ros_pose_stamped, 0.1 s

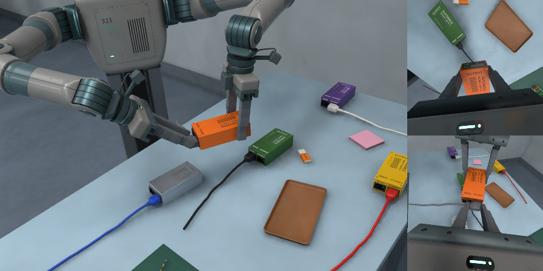R 709 96 199, -7 75 -66, 100 9 -1, 35. L 687 233 186, 1 -11 -99, 100 7 0, 70. Base. Camera 1503 -4 748, -81 15 -56, 23 97 -8
right_pose: {position: {x: 0.7086, y: 0.0961, z: 0.1989}, orientation: {x: -0.615, y: -0.670, z: -0.278, w: 0.309}}
right_gripper: {position: 0.0348}
left_pose: {position: {x: 0.6873, y: 0.2332, z: 0.1859}, orientation: {x: 0.682, y: 0.729, z: -0.036, w: 0.040}}
left_gripper: {position: 0.0698}
base: {forward: 0.0000, left: 0.0000, turn_left: 0.000}

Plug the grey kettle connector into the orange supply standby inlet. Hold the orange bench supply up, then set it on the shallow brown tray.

right_pose: {position: {x: 0.7090, y: 0.0943, z: 0.2000}, orientation: {x: -0.617, y: -0.669, z: -0.279, w: 0.307}}
right_gripper: {position: 0.0250}
left_pose: {position: {x: 0.6861, y: 0.2345, z: 0.1868}, orientation: {x: 0.685, y: 0.727, z: -0.037, w: 0.038}}
left_gripper: {position: 0.0596}
base: {forward: -0.0002, left: 0.0000, turn_left: 0.000}
